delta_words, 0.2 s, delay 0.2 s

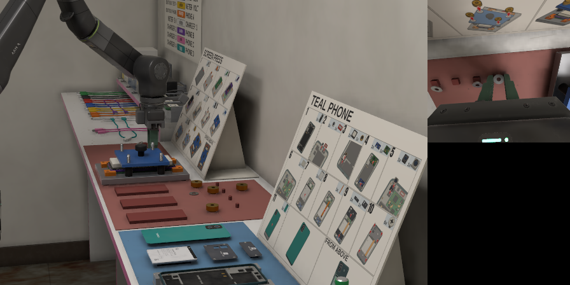R -163 480 1922, 0 100 0, 26 0 -97, 21. Base. Camera 498, 0 23 97, 100 -1 0

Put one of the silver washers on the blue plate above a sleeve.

R right 9 up 40 near 17 tipaway 0 close 21
